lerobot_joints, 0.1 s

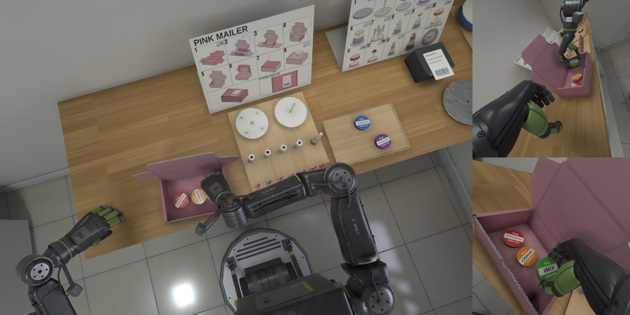R joints 98 5 -88 100 62 -82 79, 447 116 81, 0 1 -100, 95 31 0, 50, tips 15 14 125, 21 79 125, 4 78 126, -12 71 121, -27 74 109. L joints 64 82 -39 83 127 -86 -54, 427 424 164, 13 -22 -97, -47 84 -26, 44, tips 15 -17 125, 21 -77 125, 4 -77 125, -12 -77 122, -28 -79 109. Torso joints 321. Base. Camera 324 67 1050, 22 -6 -97, -30 -95 0
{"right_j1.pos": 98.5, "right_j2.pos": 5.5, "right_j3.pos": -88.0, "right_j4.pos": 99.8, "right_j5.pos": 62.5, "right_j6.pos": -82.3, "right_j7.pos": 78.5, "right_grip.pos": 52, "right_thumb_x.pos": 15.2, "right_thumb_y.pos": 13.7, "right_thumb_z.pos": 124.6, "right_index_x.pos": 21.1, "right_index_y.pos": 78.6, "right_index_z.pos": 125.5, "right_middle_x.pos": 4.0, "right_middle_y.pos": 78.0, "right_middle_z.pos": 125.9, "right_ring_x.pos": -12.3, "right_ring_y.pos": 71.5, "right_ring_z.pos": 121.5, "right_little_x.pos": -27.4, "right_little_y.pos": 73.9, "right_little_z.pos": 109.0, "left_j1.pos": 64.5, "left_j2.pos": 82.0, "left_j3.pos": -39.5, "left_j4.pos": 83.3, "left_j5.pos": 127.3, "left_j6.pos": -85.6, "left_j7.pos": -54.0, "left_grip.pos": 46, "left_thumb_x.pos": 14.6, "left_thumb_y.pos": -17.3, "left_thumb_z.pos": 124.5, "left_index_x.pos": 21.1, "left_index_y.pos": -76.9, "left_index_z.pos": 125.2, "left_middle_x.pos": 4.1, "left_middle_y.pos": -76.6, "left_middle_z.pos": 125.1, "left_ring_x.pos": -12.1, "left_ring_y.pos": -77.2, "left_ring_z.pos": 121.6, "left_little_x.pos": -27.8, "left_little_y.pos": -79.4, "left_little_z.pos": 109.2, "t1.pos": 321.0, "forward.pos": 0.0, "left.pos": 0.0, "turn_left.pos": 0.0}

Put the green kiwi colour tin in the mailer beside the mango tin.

{"right_j1.pos": 95.2, "right_j2.pos": 5.9, "right_j3.pos": -90.6, "right_j4.pos": 101.3, "right_j5.pos": 58.5, "right_j6.pos": -80.9, "right_j7.pos": 80.6, "right_grip.pos": 36, "right_thumb_x.pos": 15.0, "right_thumb_y.pos": 28.7, "right_thumb_z.pos": 122.6, "right_index_x.pos": 21.0, "right_index_y.pos": 69.9, "right_index_z.pos": 124.4, "right_middle_x.pos": 4.5, "right_middle_y.pos": 71.6, "right_middle_z.pos": 124.5, "right_ring_x.pos": -12.3, "right_ring_y.pos": 71.4, "right_ring_z.pos": 121.5, "right_little_x.pos": -27.4, "right_little_y.pos": 73.7, "right_little_z.pos": 109.0, "left_j1.pos": 64.5, "left_j2.pos": 82.1, "left_j3.pos": -39.5, "left_j4.pos": 83.3, "left_j5.pos": 127.3, "left_j6.pos": -85.6, "left_j7.pos": -54.1, "left_grip.pos": 47, "left_thumb_x.pos": 14.8, "left_thumb_y.pos": -16.9, "left_thumb_z.pos": 124.6, "left_index_x.pos": 21.1, "left_index_y.pos": -77.1, "left_index_z.pos": 125.2, "left_middle_x.pos": 4.0, "left_middle_y.pos": -75.9, "left_middle_z.pos": 124.6, "left_ring_x.pos": -12.1, "left_ring_y.pos": -77.0, "left_ring_z.pos": 121.5, "left_little_x.pos": -27.8, "left_little_y.pos": -79.3, "left_little_z.pos": 109.2, "t1.pos": 321.0, "forward.pos": 0.1, "left.pos": 0.1, "turn_left.pos": 0.0}
